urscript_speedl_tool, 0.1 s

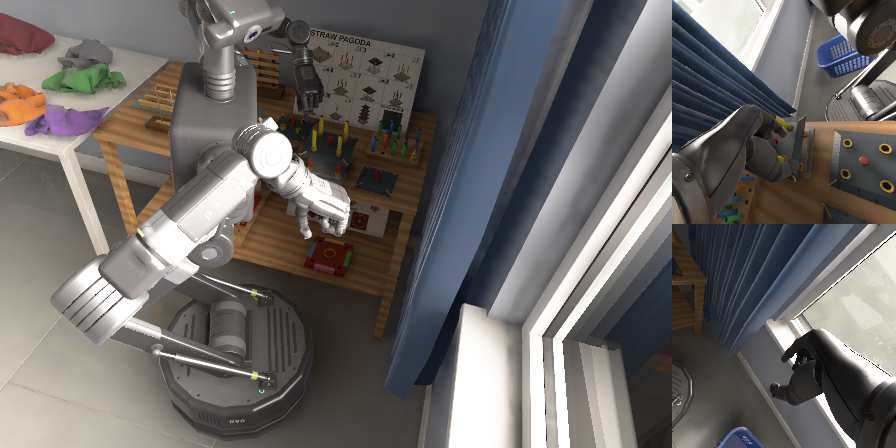R 26 629 621, 0 100 0, 98 0 21, 23, tips 15 20 125, 15 73 125, 7 44 74, -10 40 66, -22 39 59. L -35 821 1314, 1 100 -2, -35 2 94, 26, tips 15 -19 124, 15 -75 126, 6 -44 74, -10 -41 65, -22 -39 59. Base. Camera 1757, 6 70 71, 100 -8 0

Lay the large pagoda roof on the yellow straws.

speedl(in_tool([0.000, 0.000, 0.000, 0.00, 0.00, 0.00]), a=5) # right
rq_move(193) # right
set_thumb([0.000, 0.000, 0.000]) # right
set_index([0.000, 0.000, 0.000]) # right
set_middle([0.000, 0.000, 0.000]) # right
set_ring([0.000, 0.000, 0.000]) # right
set_little([0.000, 0.000, 0.000]) # right
speedl(in_tool([0.172, 0.059, 0.120, -0.02, 0.00, 0.64]), a=5) # left
rq_move(186) # left
set_thumb([0.000, 0.000, 0.000]) # left
set_index([0.000, 0.000, 0.000]) # left
set_middle([0.000, 0.000, 0.000]) # left
set_ring([0.001, 0.012, 0.011]) # left
set_little([0.000, 0.000, 0.000]) # left
set_base([0.000, 0.000, 0.00])
